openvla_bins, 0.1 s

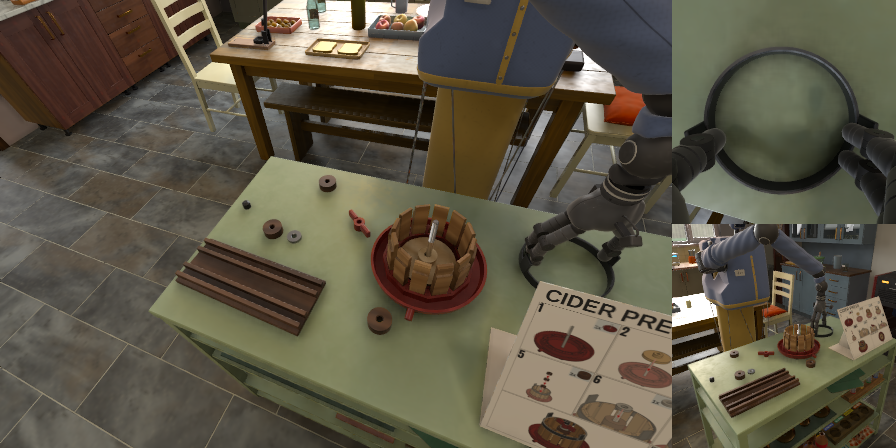R 492 61 681, 8 63 77, -99 -1 12, 117, tips 0 -71 176, 15 69 178, -15 69 178. Camera 652, -9 -64 -77

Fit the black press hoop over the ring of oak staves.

128 128 128 128 128 128 232 128 121 128 128 135 128 128 133 128
